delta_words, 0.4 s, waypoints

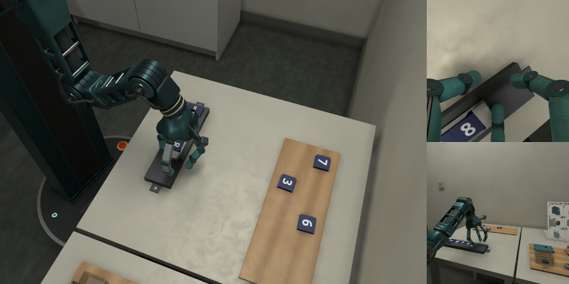R -95 816 521, -12 93 -34, -98 -17 -13, 48, tips 0 -34 153, 23 13 151, -31 18 152. Camera 1606, 0 81 59, 100 0 0

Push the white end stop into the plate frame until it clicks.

R right 3 down 1 away 7 open 1t500500500i501501500m500500500
